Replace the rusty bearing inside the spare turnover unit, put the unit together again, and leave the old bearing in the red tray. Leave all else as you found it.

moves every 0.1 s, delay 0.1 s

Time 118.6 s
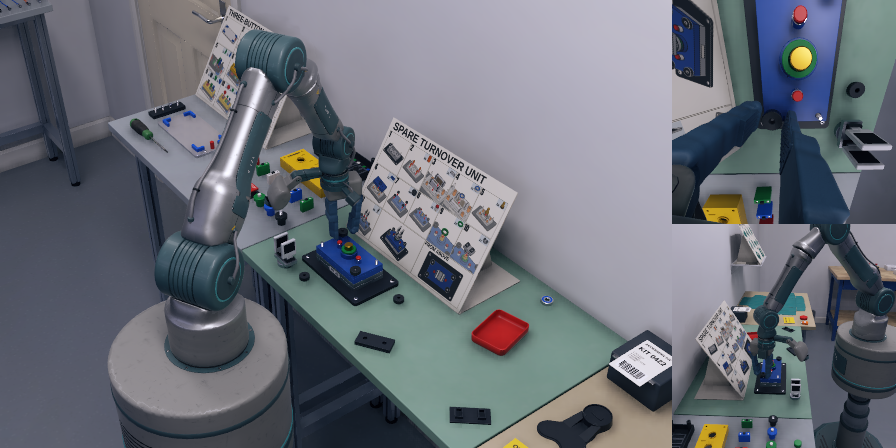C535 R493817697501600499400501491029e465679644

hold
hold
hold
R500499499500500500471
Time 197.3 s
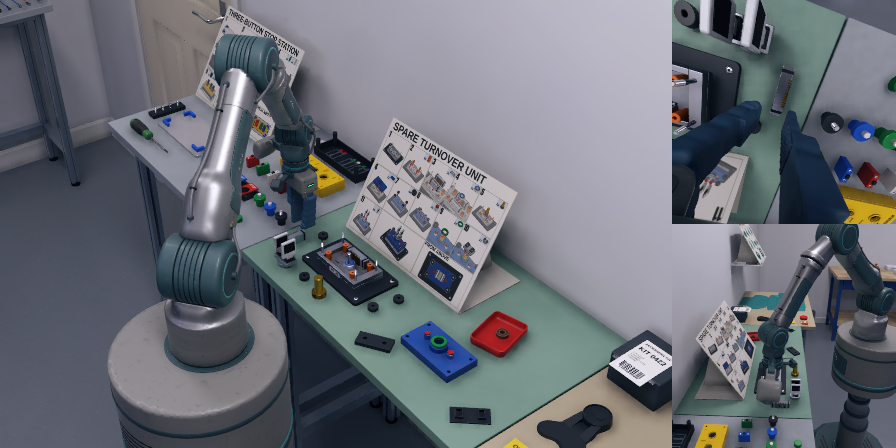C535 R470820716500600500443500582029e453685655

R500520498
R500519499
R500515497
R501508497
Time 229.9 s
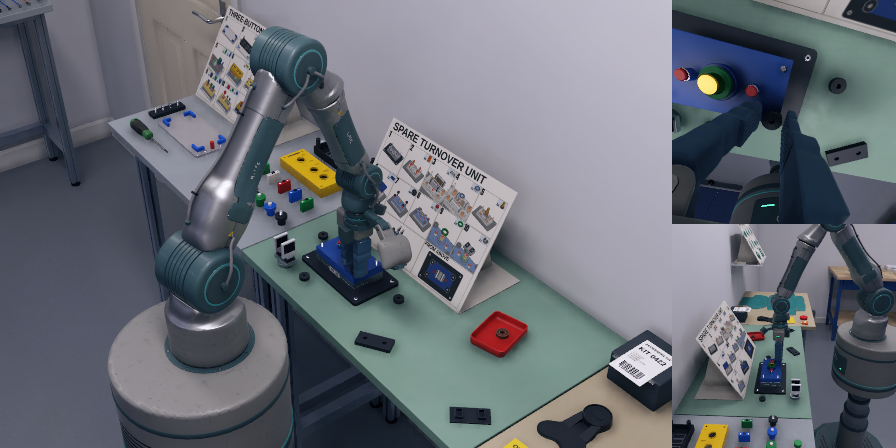C535 R506818659500600500552500415029e474670625

R499499499500500500500
hold
hold
R499499500500500500471
R499499500500504500500
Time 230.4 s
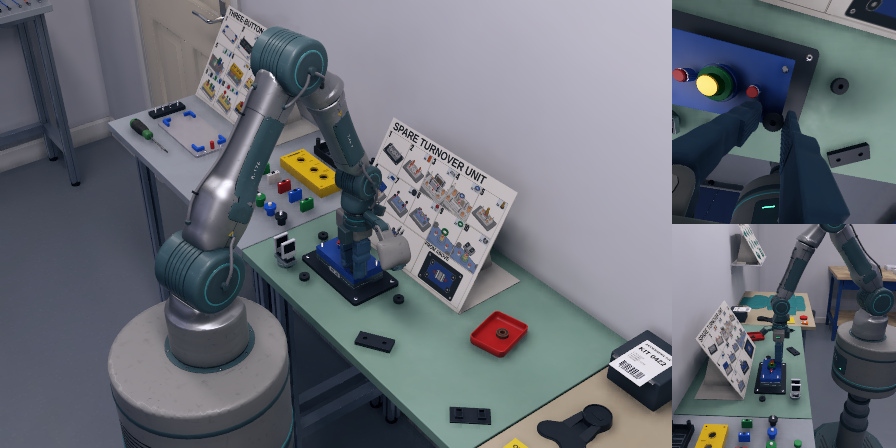C535 R506818659500600500552500415029e474670625

R497499499500525500500
R495499498500548499500
R494499499500558500500
R494499500501560500500
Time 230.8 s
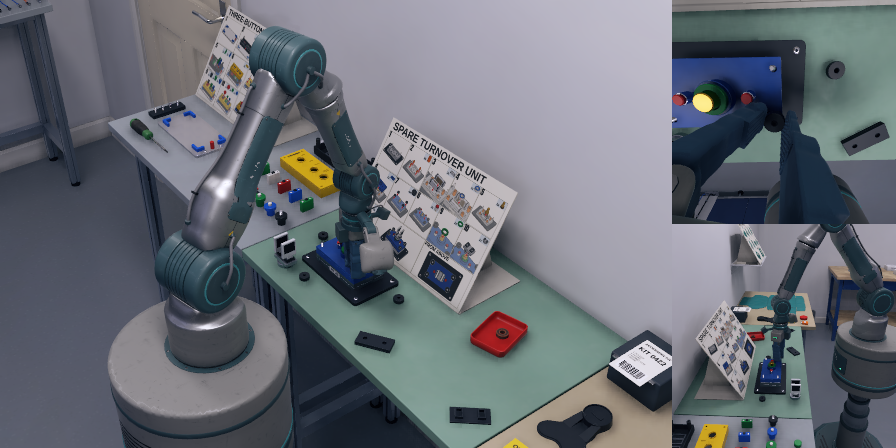C535 R504818658501600499508499400023e473670626

R494499502501560500500
R495499503501560500500
R496499504501560501500
R497499505501560500500
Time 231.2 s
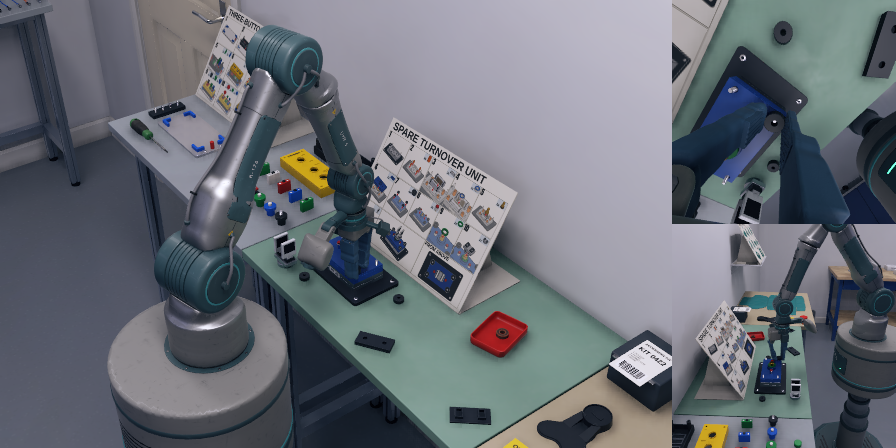C535 R502818659501600499427500432023e472670626

R498499505501560500500
R499499506501559500500
R501499506501559499500
R502499505501560499500
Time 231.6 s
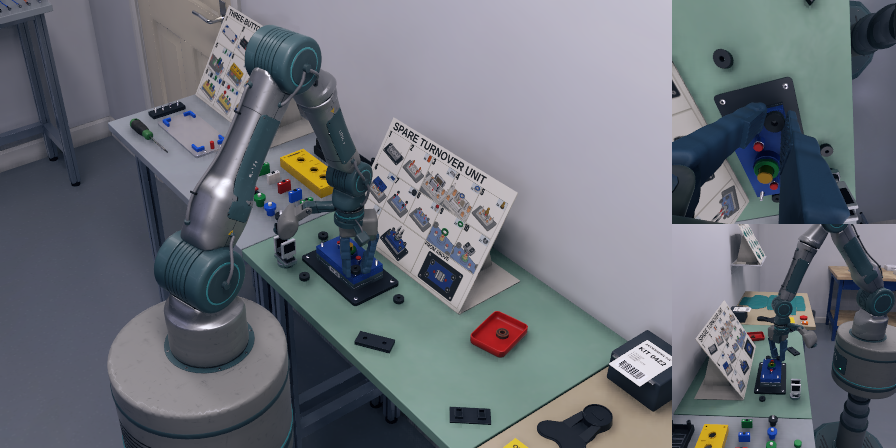C535 R501818662499600498401500514023e472670628

R504499505501560499500
R505499504501560498500
R506499502501560498500
R506499501500559498500
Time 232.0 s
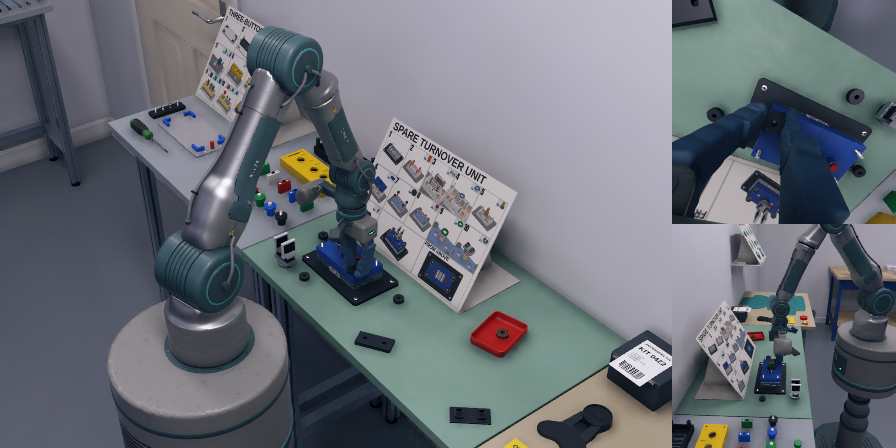C535 R502818664499600500450499586023e473671628

R507499500499559498500
R507499498499560498500
R506499497499560498500
R506499496499559499500
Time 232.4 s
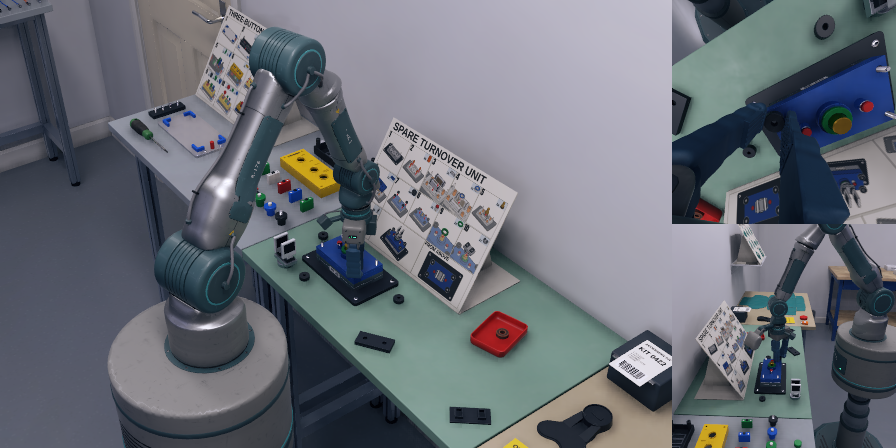C535 R505818664499600501536499593023e474671628

R505499495499559499500
R503499494498555499500
R502498496498535500500
hold
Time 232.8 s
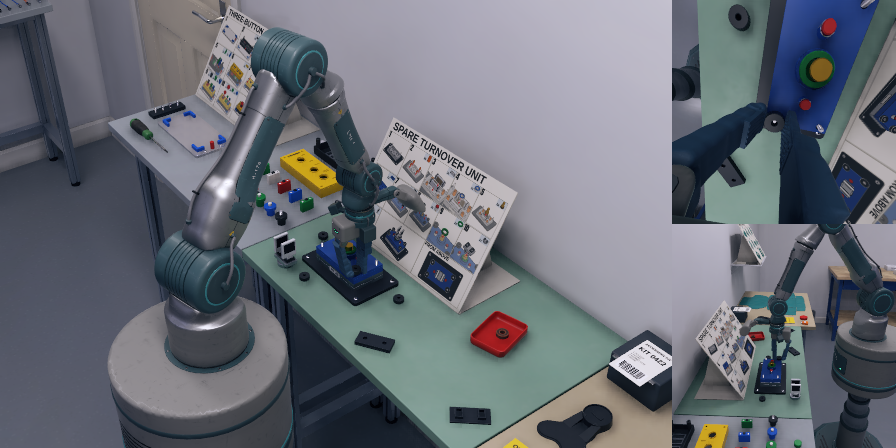C535 R506818663500600501593499537023e474671627

hold
hold
R501498499500500500510
R502498500500496500506
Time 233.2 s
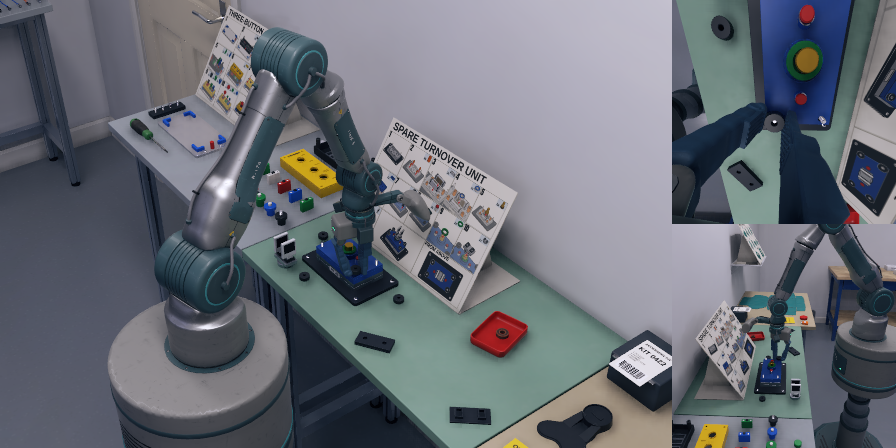C535 R507818662501600500595499532023e474671627

R501497502500475501500
R499496505500452501500
R495496504500441500500
R493495503500440500500
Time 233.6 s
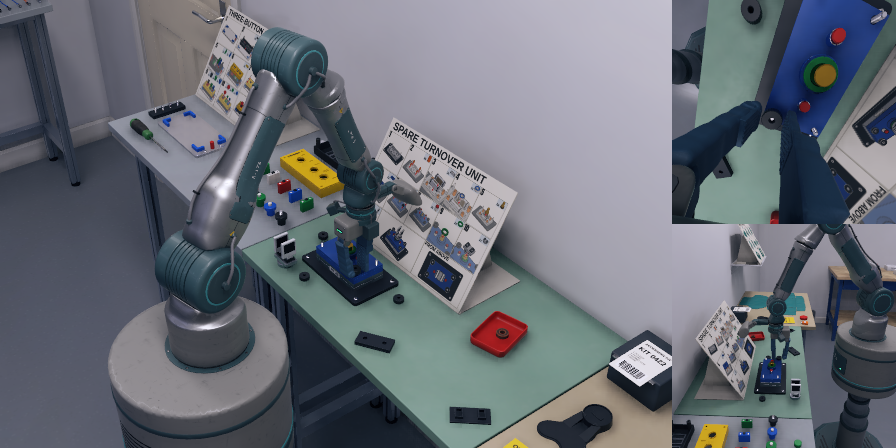C535 R506817664500600500561500579029e473671627

R492495502500440501500
R492495501500440501500
R492497499501440501500
R492498497501441501500
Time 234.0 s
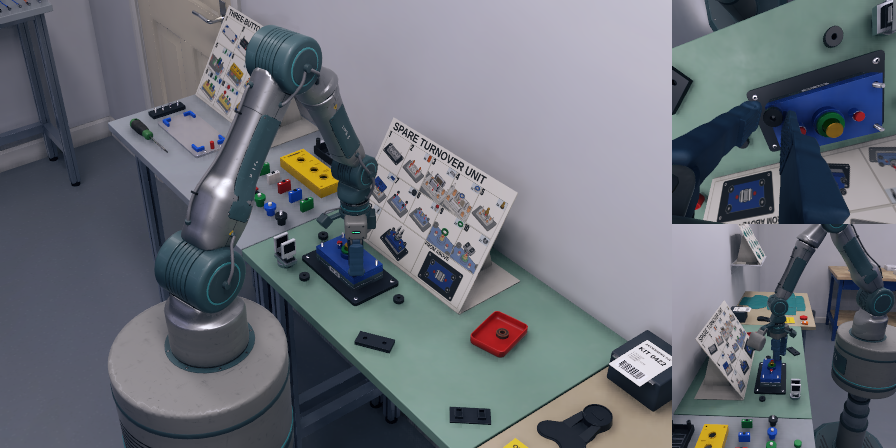C535 R503816665500600500475500597029e471670627

R493499495500441500500
R494499494500441500500
R495499493500440501500
R497499493500440501500
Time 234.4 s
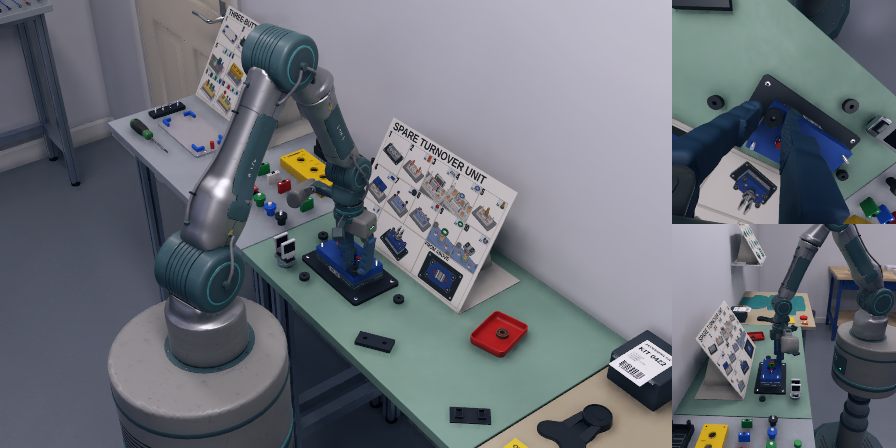C535 R501816663500600500409500542029e470669626

R499499492500441500500
R500499492500441500500
R501499491499440500500
R502499492499440500500
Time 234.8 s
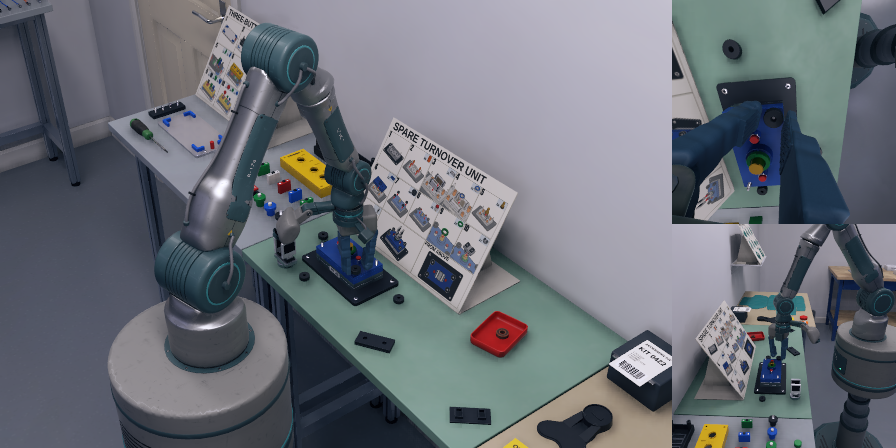C535 R501816660500600500411500455029e470668625

R504499493500441500500
R505498494500441500500
R507499496500440500500
R508499498500440500500
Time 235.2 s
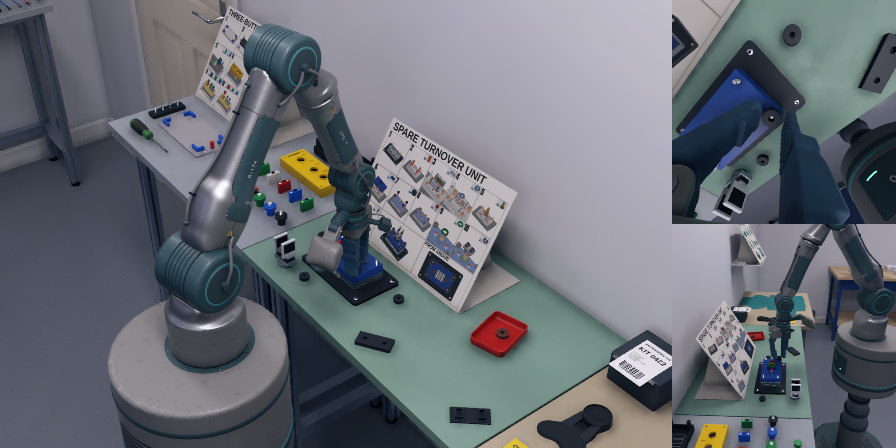C535 R503816657500600501479500402029e472668623

R508499500500440500500
R507499501500445499500
R503503502500465499500
R499507502
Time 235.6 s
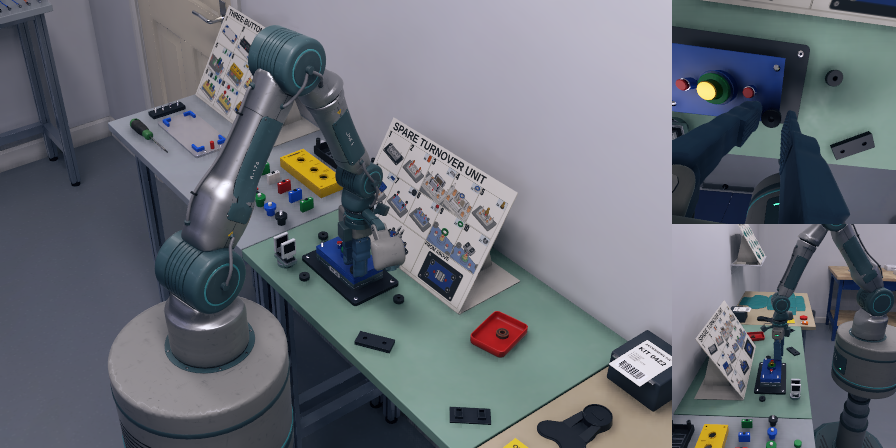C535 R506816658500600500551500414029e474669624

R498505501
R498501500
hold
hold
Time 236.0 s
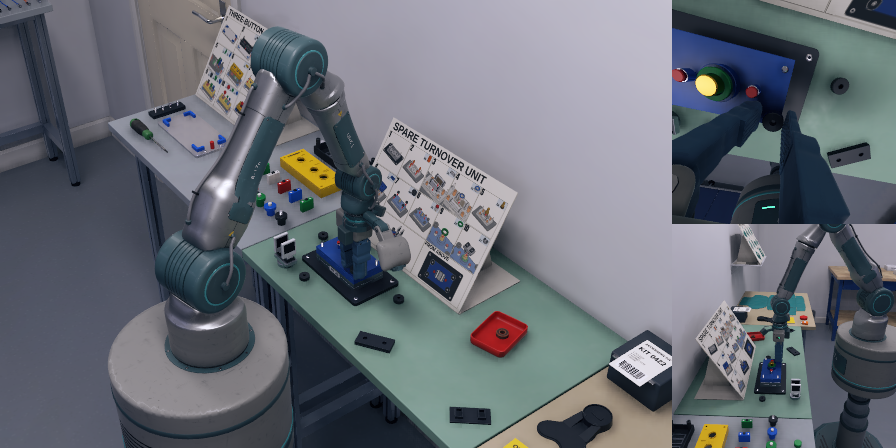C535 R506818658500600500552500415029e474670625

R500499500500500500471
R499499501500504500500
R497499500500525500500
R495499498500547500500
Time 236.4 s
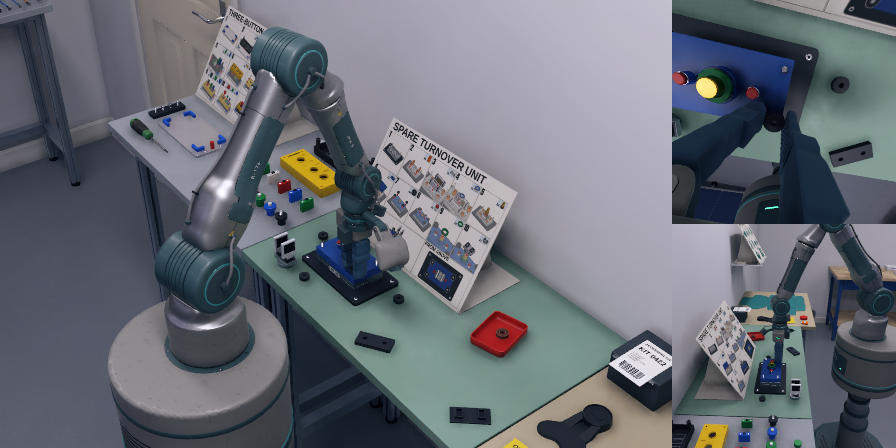C535 R505818659500600500539500408023e474670626

R494499499500558500500
R494499500500560500500
R494499502501560500500
R495499503501560500500
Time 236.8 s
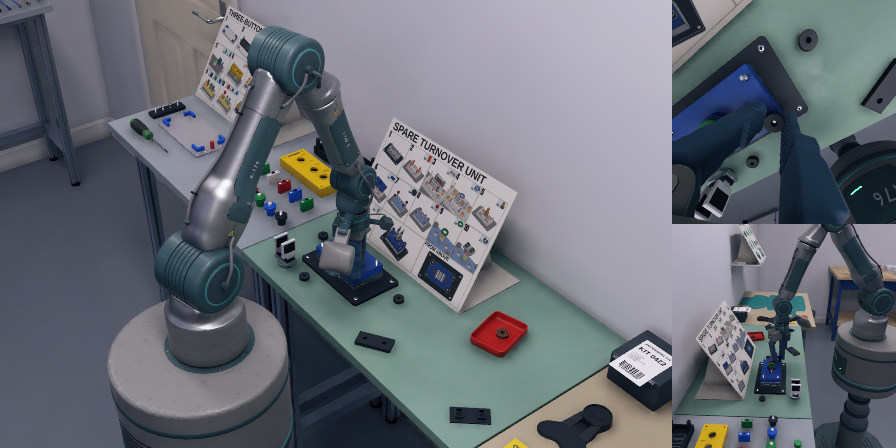C535 R503818659500600499453500411023e473670626

R496499504501560500500
R497499505501559500500
R498499506501559500500
R500499506501560499500
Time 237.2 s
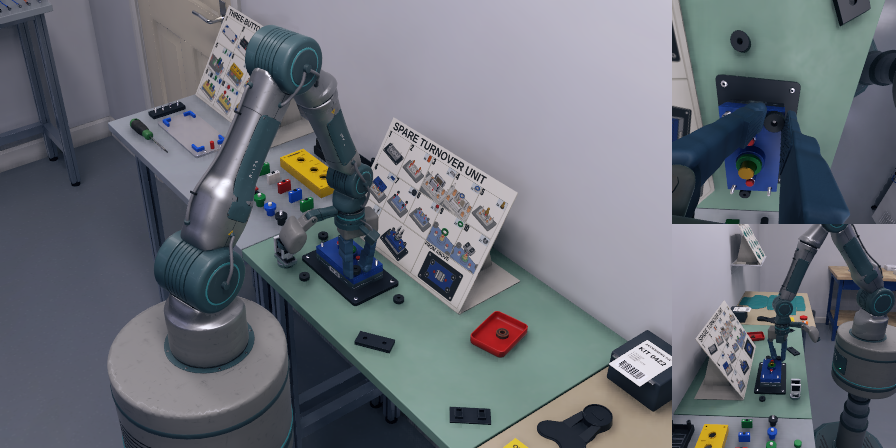C535 R501818661500600499402499481023e472670627

R501499506501560499500
R503499505501560499500
R504499505500560499500
R505499504500559498500
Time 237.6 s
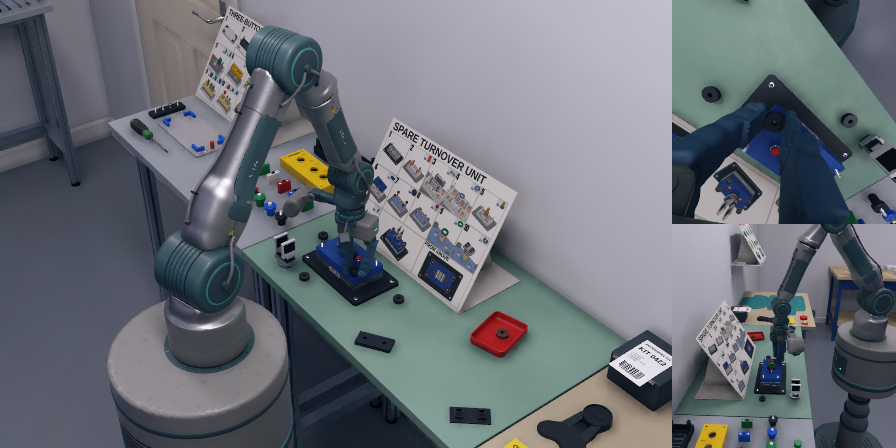C535 R501818663499600500424499565023e472671628

R506499502500559498500
R507499501500560498500
R507499500499560498500
R507499498499560498500
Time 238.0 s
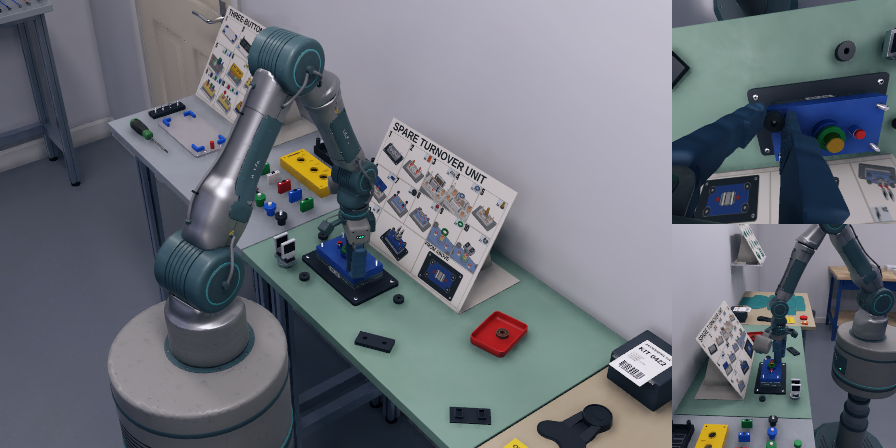C535 R504818664499600501503499600023e473671628

R506499497499560499500
R506499495499559499500
R505499494498559499500
R503499494498556500500
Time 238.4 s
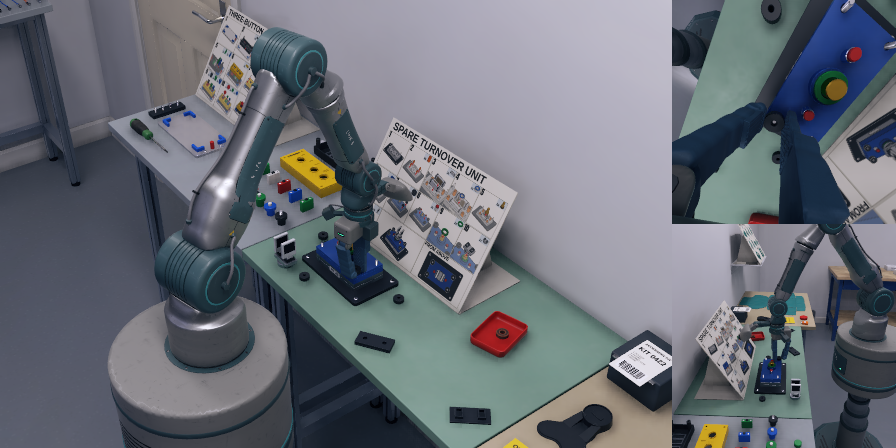C535 R506818663500600501580499560023e474671627

R502499495499535500500
R500499497499512500500
hold
hold
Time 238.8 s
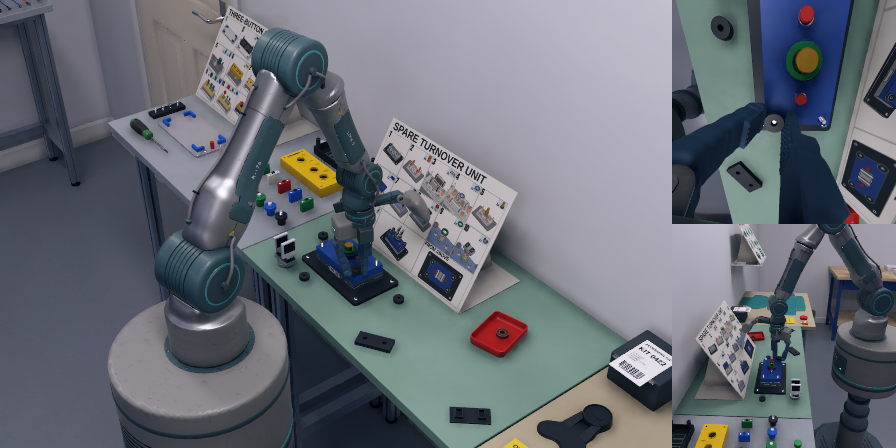C535 R507818662500600501594499533023e474671627

R501499499499500501510
R501498499499496501505
R500497502500475500500
R498496505500453500500
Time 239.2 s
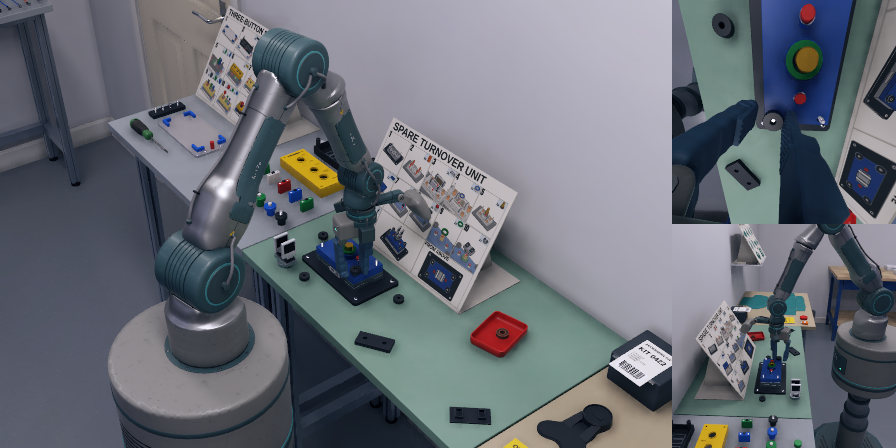C535 R507818663500600500589500547033e474671627

R495495505500442500500
R493495504500440501500
R492495502501440501500
R492495500501440501500
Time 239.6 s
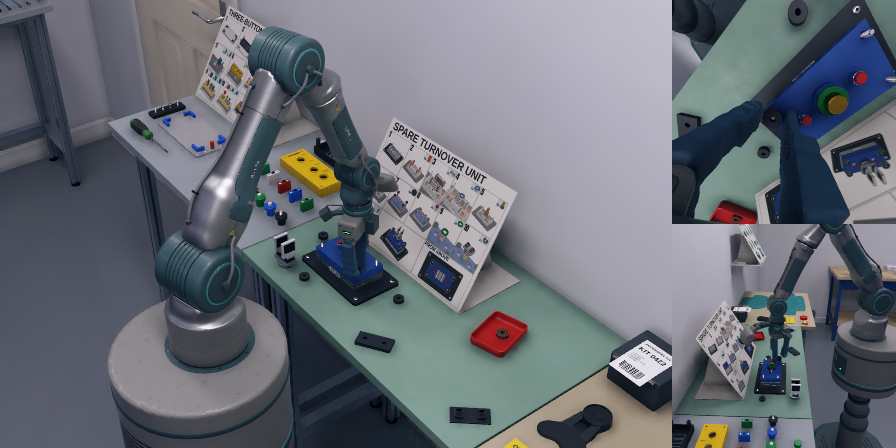C535 R505816665500600500520500598028e472670628

R492497498501441500500
R493498497500441500500
R494499496500440501500
R494499495500440501500
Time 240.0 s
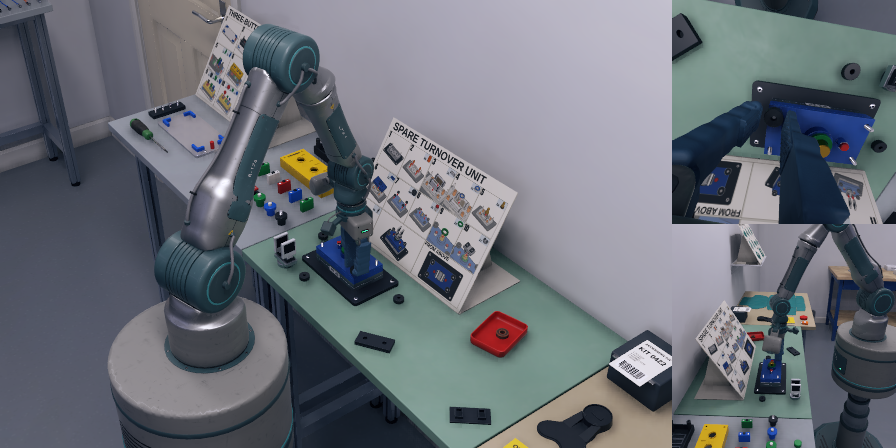C535 R502816664500600500436500577028e470669627

R495499493500441501500
R496499492500441500500
R499499492500440500500
R500499492500440501500
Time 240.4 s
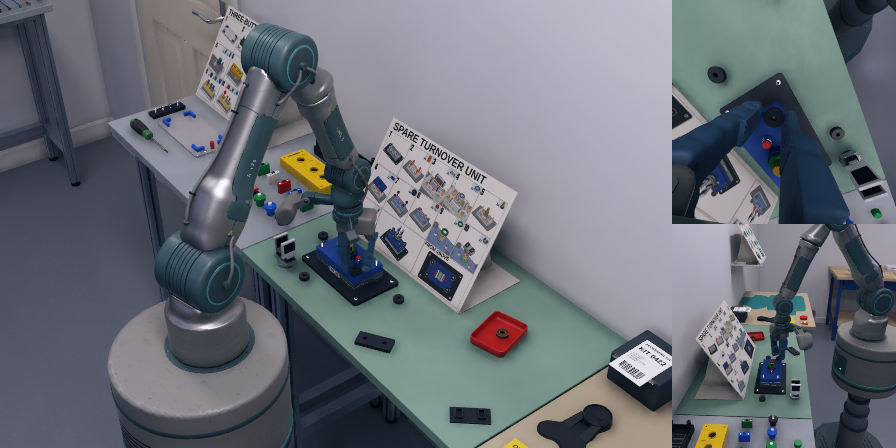C535 R500816661500600501400500498028e470668626

R501499492499441501500
R502499491500441500500
R504498492500440500500
R506498494500440500500
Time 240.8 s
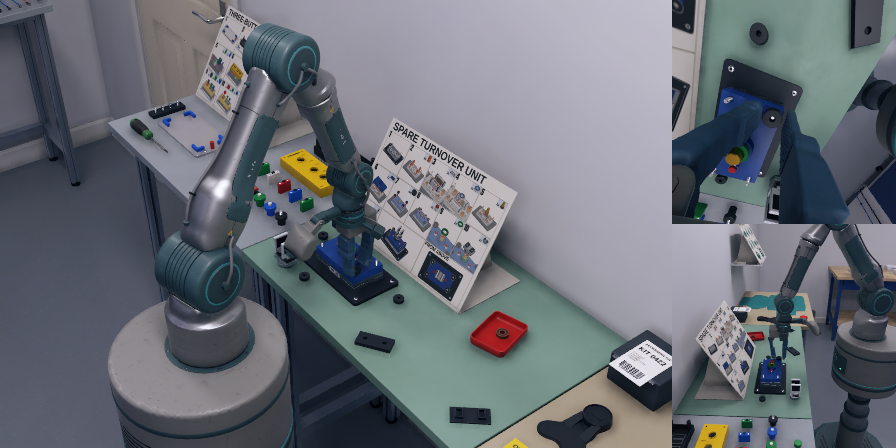C535 R502816658499600500439500421028e471668624

R507499497500440499500
R507500498500440499500
R507499500500441500500
R507499501500445500500
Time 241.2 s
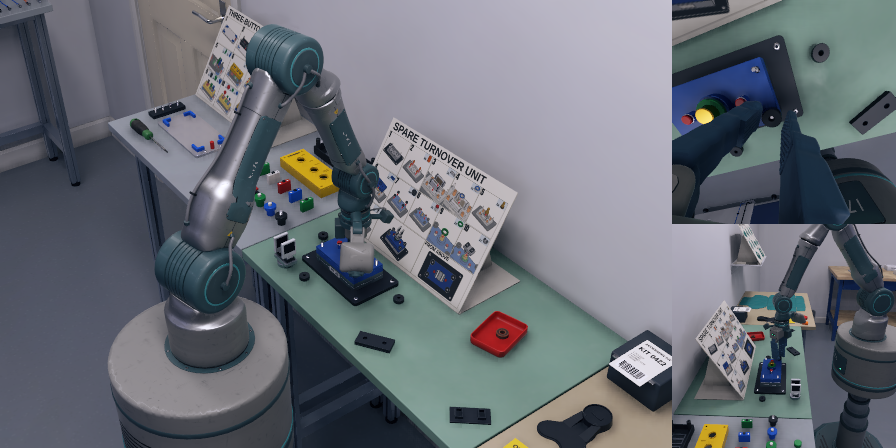C535 R505816658499600500524500403028e473668624

R503503502500465499500
R499507502
R498506502
hold
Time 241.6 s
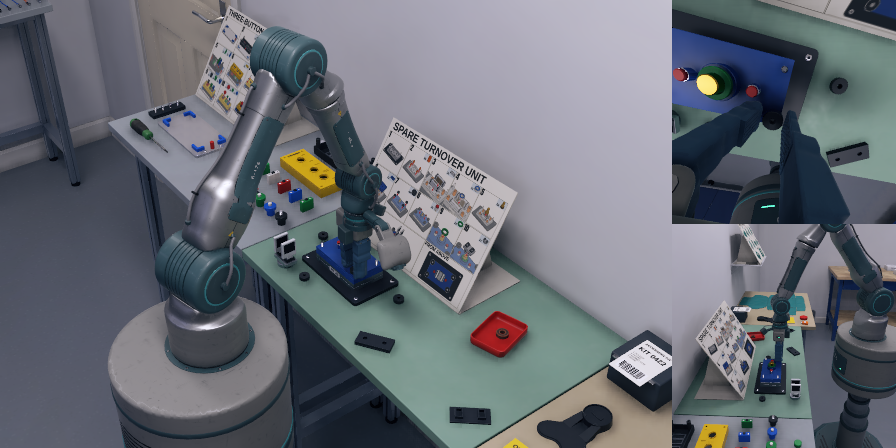C535 R506818659500600500552500415028e474670625

R500499499500500500500
R499498499
hold
hold
hold
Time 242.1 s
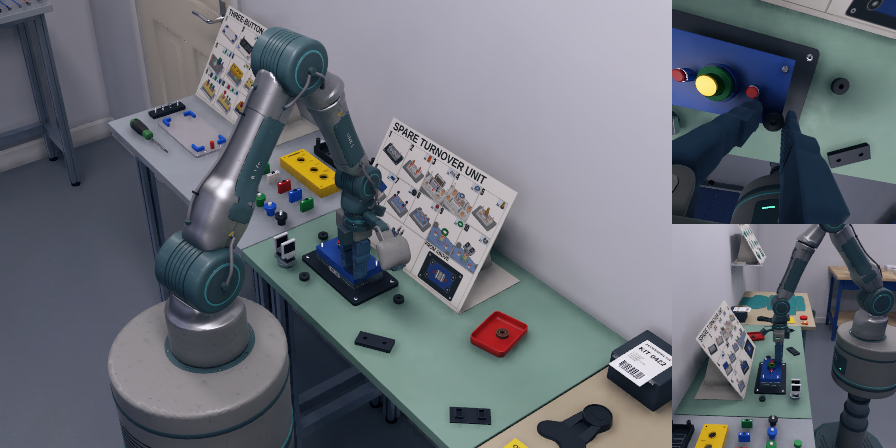C535 R506818659500600500552500415028e474670625

R499499500500500500472
R499499500500504500500
R497499499500525500500
R495499498500547500500
R494499499500558499500
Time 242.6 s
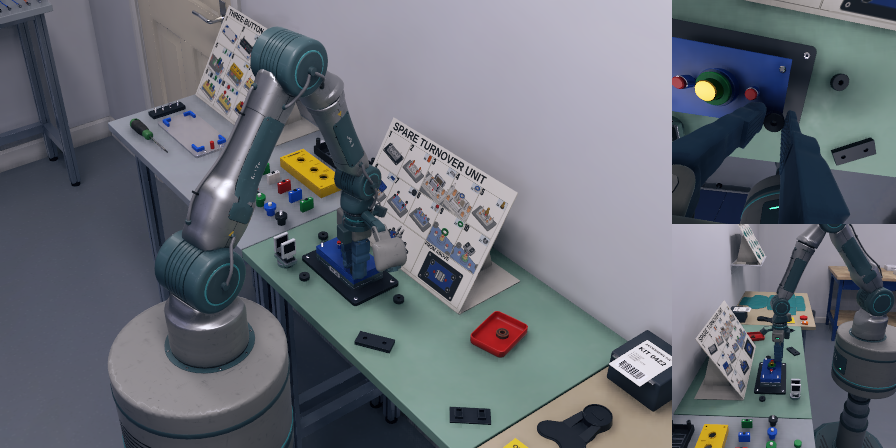C535 R505818659500600499529499404023e474670626

R494499500501560499500
R494499502501560500500
R494499503501560501500
R495499504501560500500
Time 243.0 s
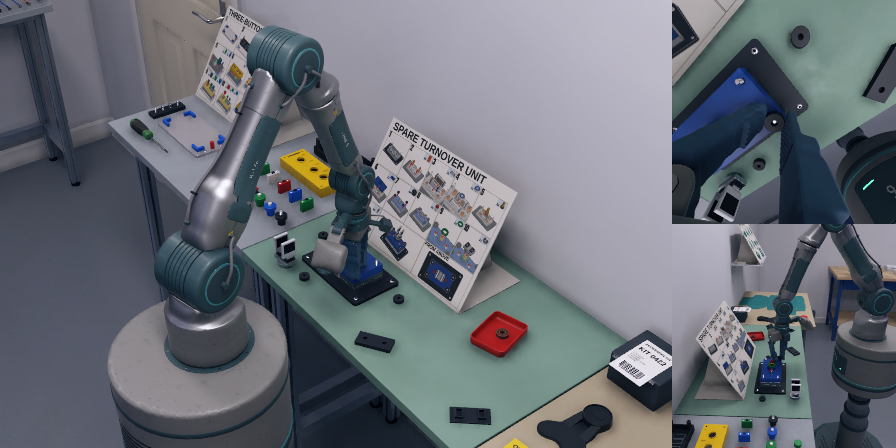C535 R502818659501600499444499417023e472670626

R497499505501560500500
R498499505501560500500
R499499506501560499500
R501499506501560499500
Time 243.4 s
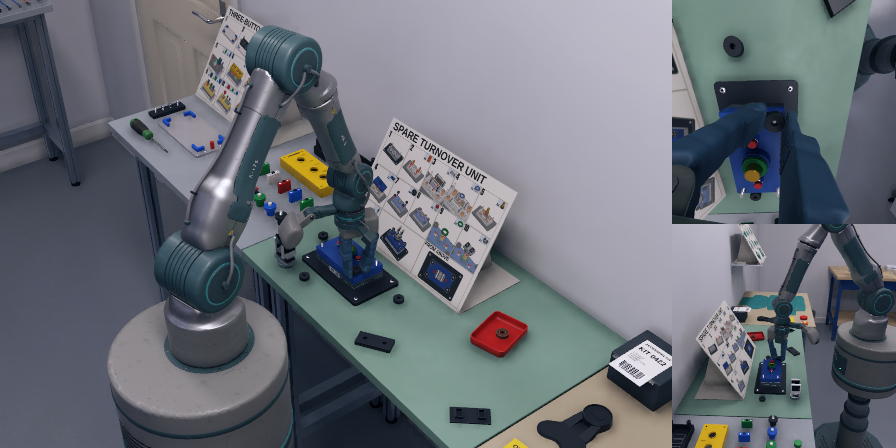C535 R501818661499600499400499492023e472670627

R502499505501559499500
R504499505500559498500
R505499504500560498500
R506499503500560498500
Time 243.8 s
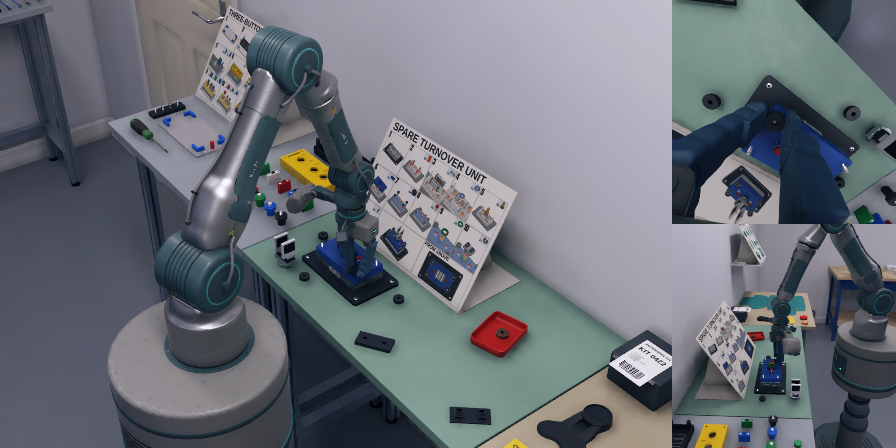C535 R502818663499600500432499573023e472671628

R506499501500559498500
R507499500499559498500
R507499498499560499500
R506499497499560499500
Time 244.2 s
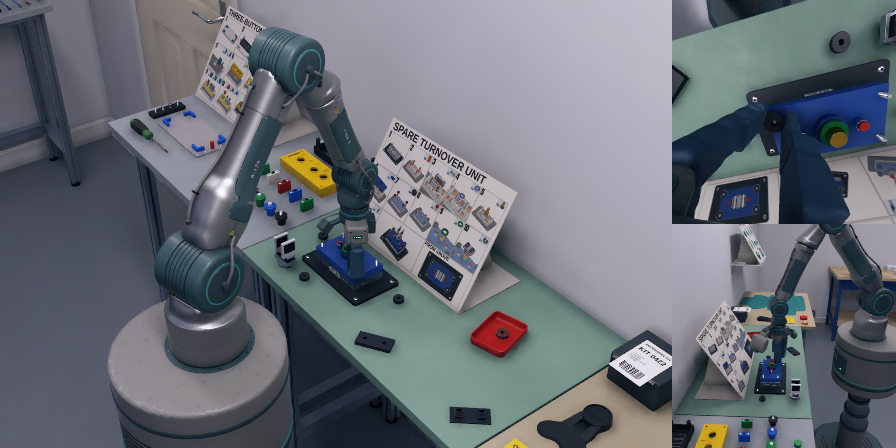C535 R504818664499600501514499599023e474671628

R506499496499559499500
R505499494499559499500
R503499494498556500500
R502499495498535500500
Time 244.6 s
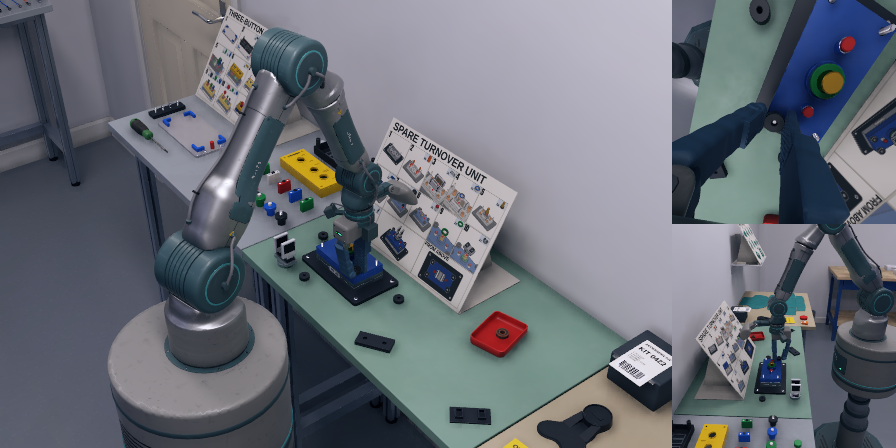C535 R506818663500600501586499551023e474671627

R500499497499512500500
hold
hold
R501499499500500500510
R501499500500496500506
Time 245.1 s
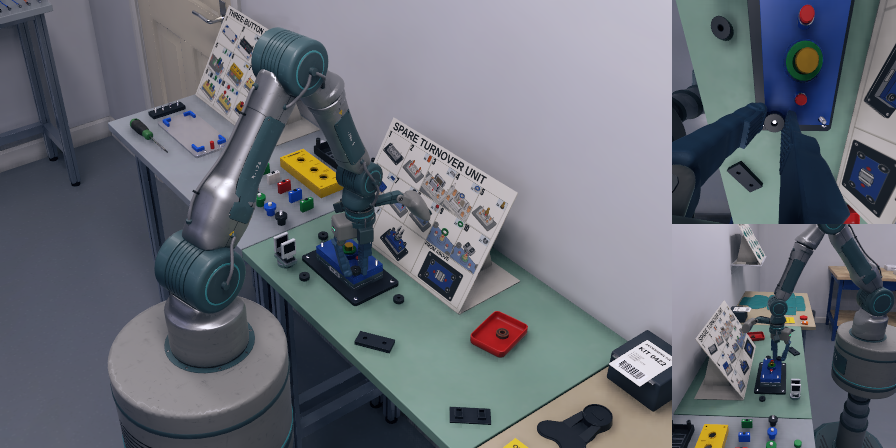C535 R507818662500600500595500532023e474671627

R501497502500475500500
R499495504500452500500
R495495504500441500500
R493495504500440500500
